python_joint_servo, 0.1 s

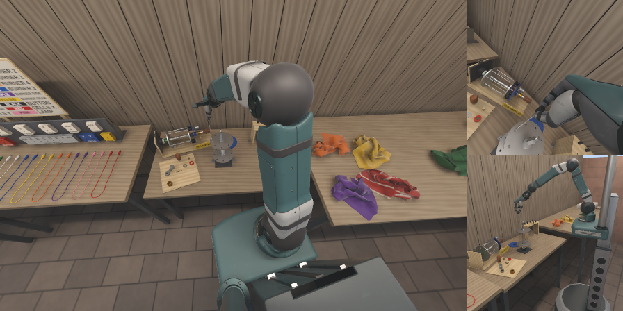R joints -9 19 105 16 12, 634 114 406, 3 14 -99, 100 -1 3, 2, tips 15 34 124, 16 57 125, 6 44 63. Torso joints 704. Camera 10 154 926, 56 -15 -82, -26 -96 0
arm.servo_j([-0.159, 0.334, 1.837, 0.285, 0.217])
arm.gripper.move(0.002)
arm.move_thumb(0.015, 0.034, 0.124)
arm.move_index(0.016, 0.057, 0.125)
arm.move_middle(0.006, 0.044, 0.063)
torso.move(0.704)

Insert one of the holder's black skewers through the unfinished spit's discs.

arm.servo_j([-0.158, 0.356, 1.848, 0.258, 0.218])
arm.gripper.move(0.001)
arm.move_thumb(0.017, 0.047, 0.120)
arm.move_index(0.018, 0.045, 0.121)
